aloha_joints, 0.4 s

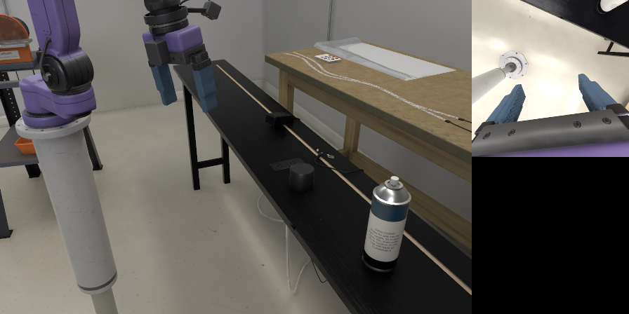R joints 46 -13 -5 123 5 54 99, 335 -235 335, 15 -1 -99, 70 -71 11, 94. Camera 376 -902 582, 5 87 -48, 100 -8 -3
[0.809, -0.231, -0.086, 2.151, 0.094, 0.948, 1.729, 1.00]

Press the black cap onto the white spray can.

[0.825, -0.400, 0.098, 2.152, 0.117, 0.633, 1.438, 1.00]
